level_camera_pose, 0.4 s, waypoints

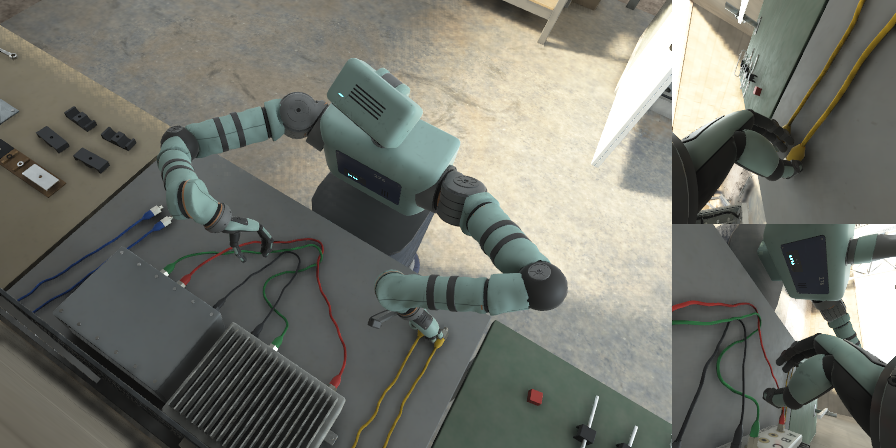R -98 987 527, 22 85 -48, 91 0 42, 34, tips 13 16 104, 20 63 105, 5 63 106. L 306 1116 411, 17 96 24, -82 0 57, 22, tips 13 -22 105, 20 -56 106, 5 -56 106. Base. Camera 1141, 7 85 53, 100 -9 0
R475747382522585452591500542034t500500500i500500500m500500500 L577779353517596524418500557022t500500500i500500500m500500500 B500500500

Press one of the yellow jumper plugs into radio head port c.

Rm500499500 L577781353516596524418500557001t500493498i500507499m500507499
